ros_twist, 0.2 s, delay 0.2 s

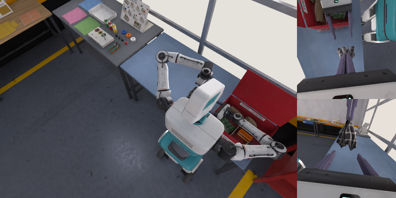R 363 61 176, 2 96 -28, 100 -2 0, 90. L 355 145 308, 0 0 -100, -100 3 0, 3. Base. Camera -379 -138 1489, 30 39 -87, 69 -72 -8

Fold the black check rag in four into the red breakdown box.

right_twist: {linear: {x: -0.004, y: 0.007, z: 0.000}, angular: {x: -0.04, y: 0.01, z: 0.03}}
right_gripper: {position: 0.090}
left_twist: {linear: {x: 0.000, y: 0.000, z: 0.000}, angular: {x: 0.00, y: 0.00, z: 0.00}}
left_gripper: {position: 0.005}
cmd_vel: {linear: {x: 0.000, y: 0.000}, angular: {z: 0.00}}
